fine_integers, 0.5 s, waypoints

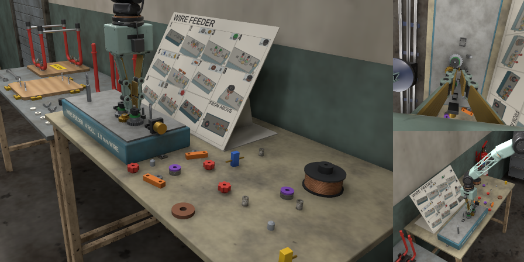R 836 354 938, 0 0 -100, 100 0 0, 12. Base. Camera 309 -644 1308, 57 73 -38, 79 -61 1
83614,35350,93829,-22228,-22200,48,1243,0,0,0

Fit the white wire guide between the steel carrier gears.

83631,35354,93874,-22294,-22142,111,2790,0,0,0
